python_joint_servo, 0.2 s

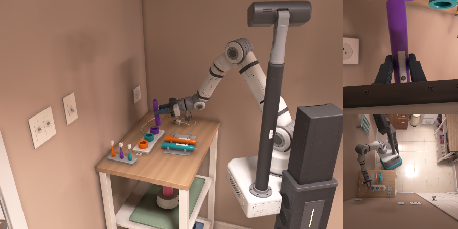R joints -35 33 116 128 55 12, 498 480 149, 23 95 -23, -96 18 -20, 28. Torso joints 479. Base. Camera -1044 670 884, 89 -15 -44, -18 -98 -2
arm.servo_j([-0.607, 0.584, 2.028, 2.235, 0.967, 0.215])
arm.gripper.move(0.028)
torso.move(0.479)
base.move(0.000, 0.000, 0.000)

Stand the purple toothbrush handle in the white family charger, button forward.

arm.servo_j([-0.643, 0.612, 2.047, 2.418, 1.005, 0.258])
arm.gripper.move(0.000)
